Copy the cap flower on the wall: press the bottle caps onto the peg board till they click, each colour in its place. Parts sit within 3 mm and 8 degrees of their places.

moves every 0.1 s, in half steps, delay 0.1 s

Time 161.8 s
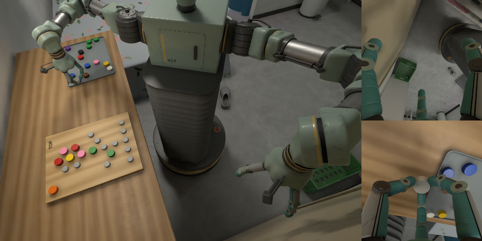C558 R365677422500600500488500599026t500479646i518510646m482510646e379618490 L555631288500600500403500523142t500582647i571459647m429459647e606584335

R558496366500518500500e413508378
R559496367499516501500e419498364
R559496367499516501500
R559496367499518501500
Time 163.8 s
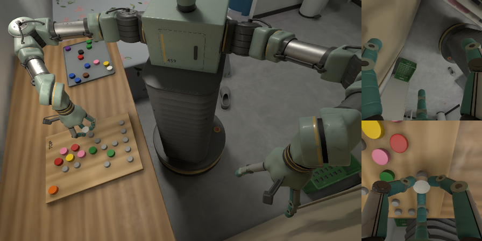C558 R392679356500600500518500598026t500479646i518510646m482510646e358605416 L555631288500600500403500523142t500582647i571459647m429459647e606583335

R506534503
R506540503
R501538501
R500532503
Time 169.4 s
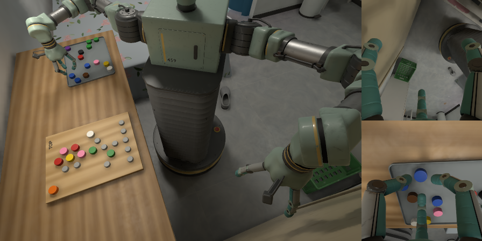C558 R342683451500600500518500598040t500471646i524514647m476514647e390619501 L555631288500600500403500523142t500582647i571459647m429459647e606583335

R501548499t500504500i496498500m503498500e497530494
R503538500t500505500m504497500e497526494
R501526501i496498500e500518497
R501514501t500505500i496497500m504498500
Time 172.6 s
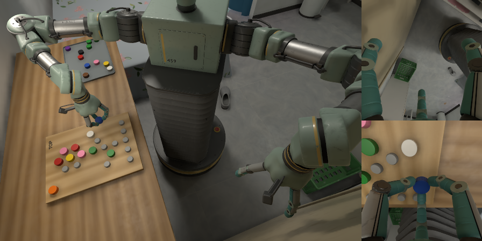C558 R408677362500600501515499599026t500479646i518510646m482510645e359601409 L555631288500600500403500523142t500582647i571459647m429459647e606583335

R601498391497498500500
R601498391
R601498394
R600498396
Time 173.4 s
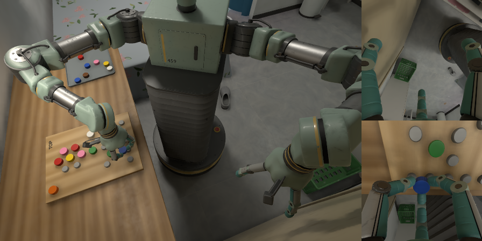C558 R439678329499600500515500599026t500479646i518510646m482510645e382600367 L555632288500600500403500523142t500582647i571459647m429459647e606583335

Ri489492494m511493495e518506481
hold
hold
hold
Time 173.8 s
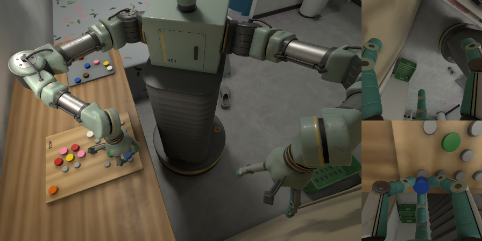C558 R441678327500600500515500599026t500479646i518510646m482510645e385601365 L555631288500600500403500523142t500582647i571459647m429459647e606583335

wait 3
R497498503
hold
hold
R497512503
R499528501
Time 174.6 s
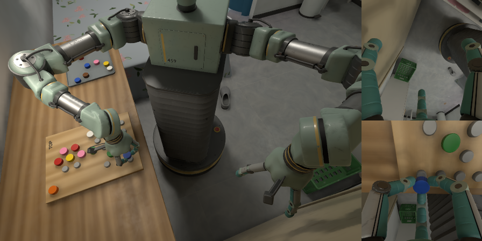C558 R441678327500600500514500599026t500479646i518510646m482510645e384601365 L555632288500600500403500523142t500582647i571459647m429459647e606583335

R500540503
R500540503
R500534503
R500528503
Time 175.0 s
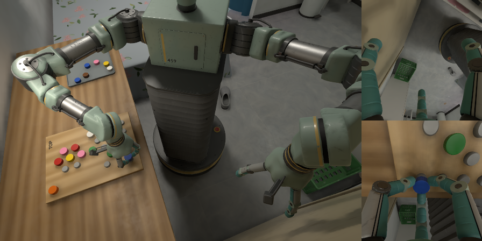C558 R441685327500600500514500599026t500479646i518510646m482510645e385605364 L555632288500600500403500523142t500582647i571459647m429459647e606583335

R500520503
R500512503
hold
hold
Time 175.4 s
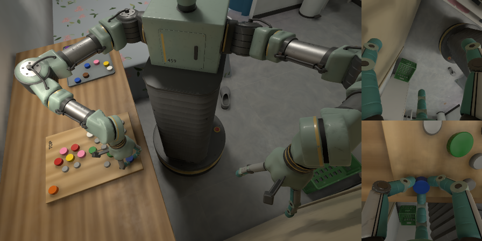C558 R441688327500600500515500599026t500479646i518510646m482510646e385607364 L555632288500600500403500523142t500582647i571459647m429459647e606583335

hold
R499504501t500513494i484491492m516491492
R499508501t500525486i470483479m530483480
R499514501t500536475i459476461m541477462
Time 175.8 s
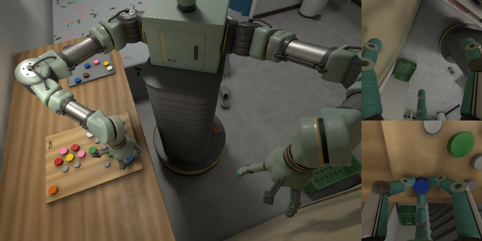C558 R441688327500600500515500599025t500479646i518510645m482510645e385607364 L555632288500600500403500523142t500582647i571459647m429459647e606583335

R497518503t500536475i459476460m541476461
R497522503
R498526504
R498528504t500534476
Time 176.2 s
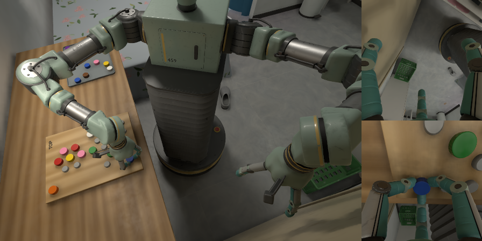C558 R441689327500600499515501599023t500481644i517510644m483510644e385608364 L555631288500600500403500523142t500582647i571459647m429459647e606583335

hold
hold
hold
R496516504t500519490i476486485m524486485
R496508504t500499500i499500500m501500500
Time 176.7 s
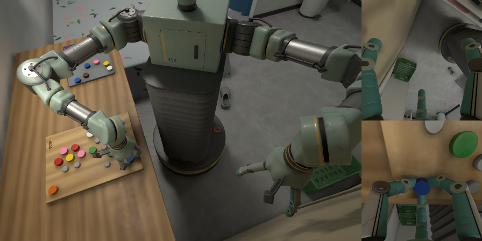C558 R441689326500600499515501599023t500481644i517510644m483510644e385608364 L555632288500600500403500523142t500582647i571459647m429459647e606583335

R496504504t500499500i501500500m499500500
R497500503t500498500i502501500m498501500
R498496504t500497500i502501500m498501500
R498490504t500499500i500500501m500500501
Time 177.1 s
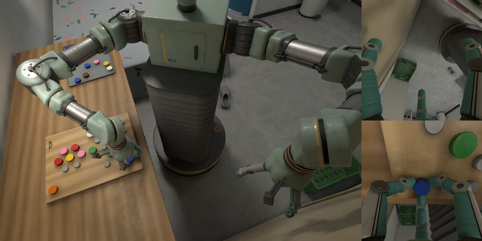C558 R441689326500600500514500599028t500478644i519511644m480511644e385608364 L555632288500600500403500523142t500582647i571459647m429459647e606583335

R497470506t500498500i501500500m500500501
R493450510
R471434530500498500500
R446432556i502501500m499501499
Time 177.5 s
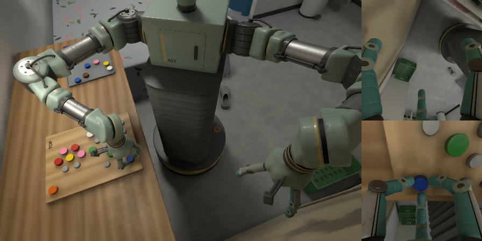C558 R440685327500600500514500599031t500476644i520511645m479511645e384606365 L555632288500600500403500523142t500582647i571459647m429459647e606583335

R418448582500496500500t500498501i503502501m498502500
R403468599t500497502i504502502m497502501
R398486607501496499500t500497502i503502502m497502502e418488626
R397494610501496499500t500497501i502502501
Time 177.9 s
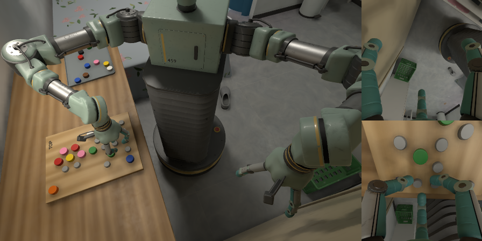C558 R427677340500600500513500599036t500474646i523513646m478513646e374600377 L555631288500600500403500523142t500582647i571459647m429459647e606583335

R399498611
R400498613500496500500i501501500
R400498613500496500500m499500500
R402498614
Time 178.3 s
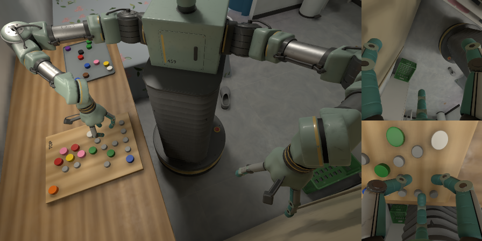C558 R409677360501600499510500599040t500472646i524514646m476514647e360602409 L555631288500600500403500523142t500582647i571459647m429459647e606584335

R402498614501496501500
R404498614501496501500
R406500616501496501500
R410500617501496501500
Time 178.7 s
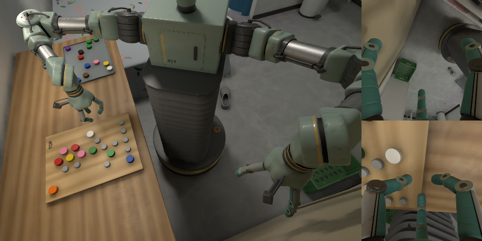C558 R392677379501600500508500600041t500472646i524514646m475514647e357610439 L555631288500600500403500523142t500582647i571459647m429459647e606584335

R411498619501496501500
R413498620501494501500
R411498622e563552649
R413498623501496501500e569538635
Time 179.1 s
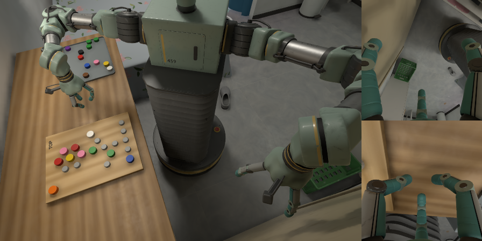C558 R378677398501600500506500600041t500472646i524514646m475514647e365621467 L555631288500600500403500523142t500582647i571459647m429459647e606584335

R414498625501496501500e572520624
R415498623501494501500e570502607
R418498626e569492594
R418496626501494501500e567488583
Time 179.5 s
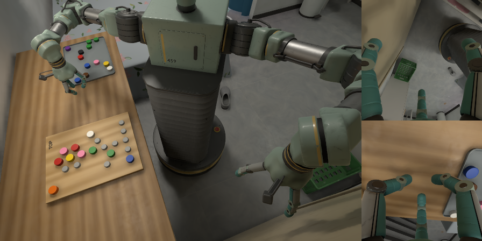C558 R365677416501600500504500600041t500472646i524514646m475514647e374624483 L555631288500600500403500523142t500582647i571459647m429459647e606584335

R421496629
R422496628500496500500
R424498629500496500500
R427498629e545480542
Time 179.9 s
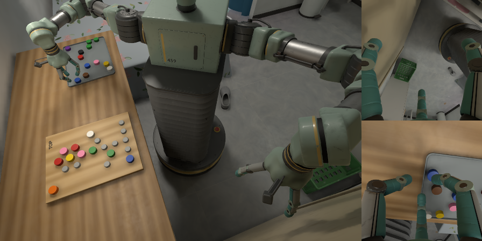C558 R352677436501600500501500600041t500472646i524514646m475514647e385621496 L555631288500600500403500523142t500582647i571459647m429459647e606583335

R428498631500496503500
R429498632500496503500
R432498635501494501500
R435498635e515478513
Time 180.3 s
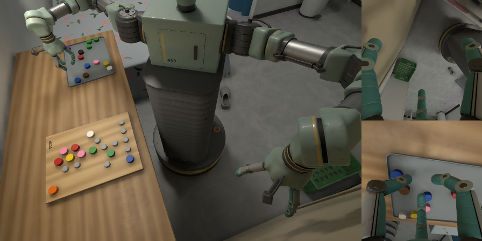C558 R339677460501600499499501600041t500472646i524514646m475514647e394616504 L555631288500600500403500523142t500582647i571459647m429459647e606584335

R436496637501496501500e511482509
R438496635501496501500e501486501
R439496637501496501500e492486494
R442498637501494501500e482490487
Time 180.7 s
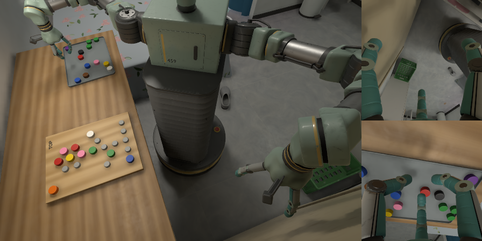C558 R328677482501600500496500600041t500472646i524514646m475514647e394613504 L555631288500600500403500523142t500582647i571459647m429459647e605584335

R445502637
R449508630501496501500
R460518609
R472522581501496501500
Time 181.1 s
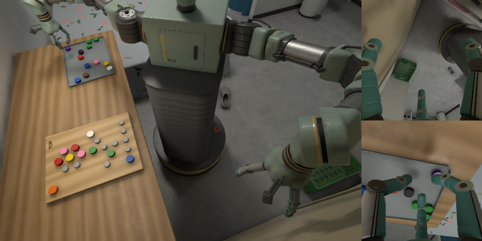C558 R320678501501600500494500600041t500472646i524514646m475514647e391613502 L554631288500600500403500523142t500582647i571459647m429459647e605584335

R486518546
hold
hold
R501498504
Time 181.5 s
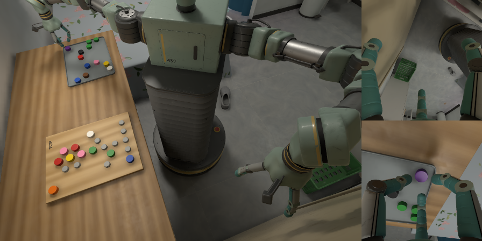C558 R317681509500600500493500600041t500472646i524514646m475514647e386614498 L554631288500600500403500523142t500582647i571459647m429459647e605584335

hold
R501498501
R503508500500494500500
R506526500500484500500
R507542502500480500500
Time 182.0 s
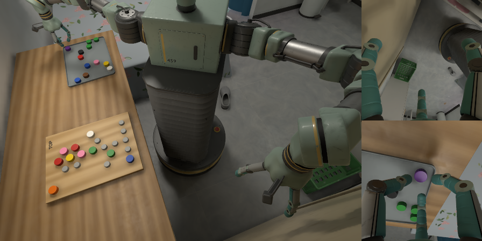C558 R317682509500600500491500600041t500472646i524514646m475514647e386615498 L554631288500600500403500523142t500582647i571459647m429459647e605584335

R504550502499484501500
R503544503t500507500i496497500m505498499
R501534501t500509500m505498499
R501522501t500504500m505498500
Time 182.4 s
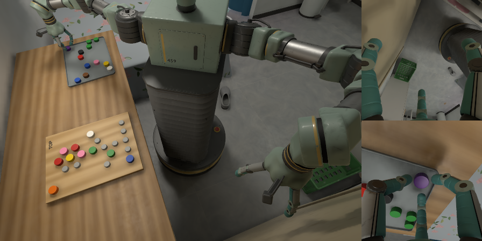C558 R318690509500600500483500599036t500475646i523513646m477513647e386620497 L554631288500600500403500523142t500582647i571459647m429459647e605584335

Rt500504500i496498500m504498500
Ri496498500m503498500
Ri497499499m502498499
Rt500505497i493496496m507496496
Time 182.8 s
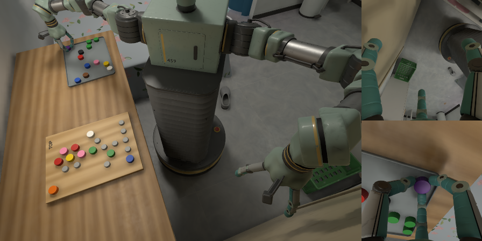C558 R318692509500600500483500599028t500479647i520511647m481511647e386621497 L554631288500600500403500523142t500582647i571459647m429459647e605584335

R501496501t500509496i488493494m512493494
R503484500t500510496i488493494m513493494
R503464500t500509496e500484506
R508440485e512470516
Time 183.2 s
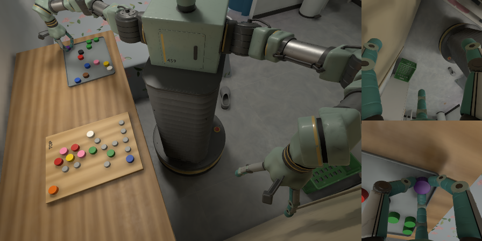C558 R318691509500600500483500599026t500480646i519511646m482511646e386620497 L554631288500600500403500523142t500582647i571459647m429459647e606584335

R514422459500502500500e519458523
R525424427e532458531
R534440396500504500500
R543464380500506500500
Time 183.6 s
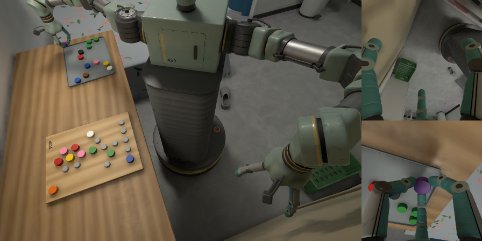C558 R320680502500600500484500599026t500480646i519511646m482511646e391613502 L555631288500600500403500523142t500582647i571459647m429459647e606583335

R549482369499508499500
R554492367499508499500e511506509
R557496367499508499500e507514504
R561496369499508499500e497522497
